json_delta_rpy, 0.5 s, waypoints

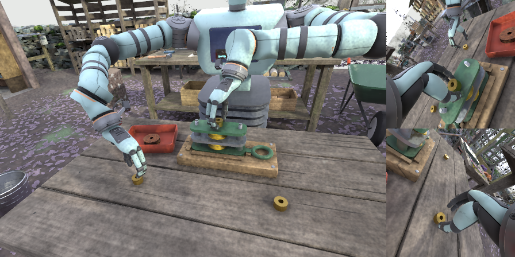R 609 -191 47, 0 0 -100, 45 89 0, 40, tips 13 13 104, 18 65 105, 4 66 105. L 466 0 122, -1 0 -100, -91 40 1, 31, tips 12 -18 104, 18 -62 105, 3 -61 105. Base. Camera 932 79 377, -82 -27 -50, -28 96 -7

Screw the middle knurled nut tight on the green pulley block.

{"right": {"position": {"x": -0.1, "y": -0.8, "z": 0.0}, "rotation": {"roll": 0.0, "pitch": 0.0, "yaw": -0.1}, "thumb": {"thumb_x": 0.1, "thumb_y": -0.4, "thumb_z": -0.1}, "index": {"index_x": 0.0, "index_y": 0.1, "index_z": 0.0}, "middle": {"middle_x": 0.0, "middle_y": 0.4, "middle_z": -0.3}}, "left": {"position": {"x": 1.6, "y": -1.4, "z": 1.2}, "rotation": {"roll": -0.2, "pitch": -0.6, "yaw": 50.7}, "grip": 0.25, "thumb": {"thumb_x": 1.2, "thumb_y": -6.9, "thumb_z": -1.0}, "index": {"index_x": -0.9, "index_y": 5.5, "index_z": -1.1}, "middle": {"middle_x": 0.0, "middle_y": 2.7, "middle_z": -0.4}}, "base": {"forward": 0.0, "left": 0.1, "turn_left": 0.0}}
